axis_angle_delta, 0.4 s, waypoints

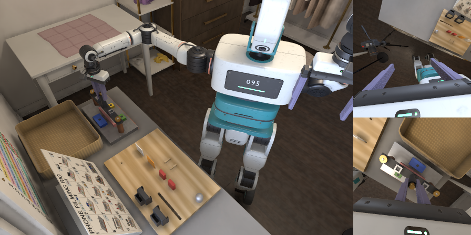R 160 -703 179, 0 0 -100, -10 -100 0, 25. L 324 182 536, 0 0 -100, 0 -100 0, 128. Base. Camera 915 -40 1052, -63 -22 -75, -32 95 -1

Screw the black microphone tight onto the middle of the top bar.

right position: 0.0 0.1 0.0; rotation: 0.00 0.00 -1.00 15.2; gripper: 1.9
left position: 0.0 0.0 0.0
base: 0.0 0.0 0.0
